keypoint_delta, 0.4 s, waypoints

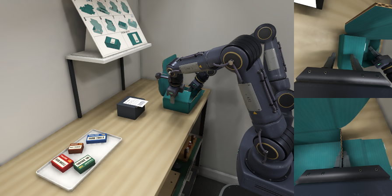R 253 505 1171, -51 81 29, 50 0 87, 2. L 142 434 946, 7 88 48, 44 -46 77, 47. Base. Camera 528, -1 42 91, 100 1 0

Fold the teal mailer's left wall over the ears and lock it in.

R500506500502500504497500496 L537525530453495512447491502 B500500500
